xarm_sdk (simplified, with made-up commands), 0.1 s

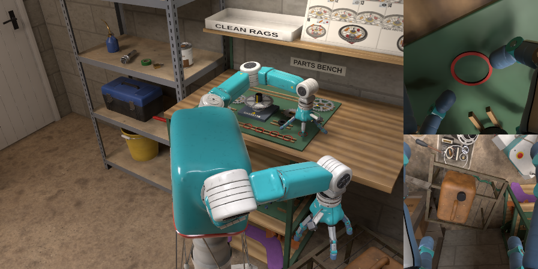R 294 -384 1002, 0 0 -100, 0 100 0, 126, tips 0 -73 123, 72 0 123, 0 72 123, -72 0 123. L 459 289 881, -1 1 -100, -36 -93 -1, 48, tips 0 30 111, 94 0 111, 0 -31 111, -94 0 111. Base. Camera -39 -1076 1824, 3 84 -55, 99 -9 -7
right.set_servo_cartesian([294.2, -383.6, 1001.9, 180.0, -0.1, -180.0])
right.set_gripper_position(850)
right.move_thumb(0.0, -72.6, 123.2)
right.move_index(72.4, 0.0, 123.3)
right.move_middle(0.0, 72.4, 123.3)
right.move_ring(-72.4, 0.0, 123.3)
left.set_servo_cartesian([459.1, 289.1, 881.1, -179.6, 0.5, -21.3])
left.set_gripper_position(321)
left.move_thumb(0.0, 30.4, 111.4)
left.move_index(93.7, 0.0, 110.8)
left.move_middle(0.0, -30.6, 111.2)
left.move_ring(-93.8, 0.0, 110.7)
base.move(0.0, 0.0, 0.0)

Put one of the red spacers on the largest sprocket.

right.set_servo_cartesian([294.2, -383.6, 1002.0, 180.0, 0.0, -180.0])
right.move_index(72.3, 0.0, 123.3)
right.move_ring(-72.3, 0.0, 123.3)
left.set_servo_cartesian([458.8, 288.7, 869.8, -179.6, 0.5, -21.4])
left.set_gripper_position(322)
left.move_thumb(0.0, 30.1, 110.8)
left.move_index(97.1, 0.0, 107.5)
left.move_middle(0.0, -30.8, 111.2)
left.move_ring(-96.4, 0.0, 108.2)
